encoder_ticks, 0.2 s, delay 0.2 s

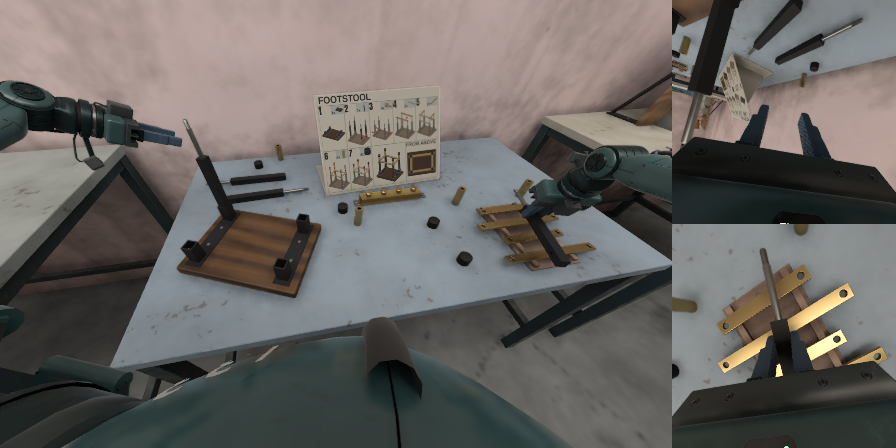R joints 92 46 -111 54 101 -56 5, 639 -430 62, 33 1 -94, 2 -100 0, 19. L joints 85 77 -81 66 135 -58 120, 568 503 230, 68 -50 -54, 59 81 -1, 42. Torso joints 274. Base. Head 10 46. Camera 109 14 483, 68 12 -72, 17 -98 0
3093,2574,790,2658,3197,1412,2107,19,3016,2928,1127,2800,3581,1392,3409,42,274,0,0,2048,2162,2571

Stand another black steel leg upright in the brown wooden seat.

3093,2573,790,2655,3198,1408,2105,1,3016,2929,1127,2800,3581,1393,3409,42,274,-6,57,1989,2162,2571
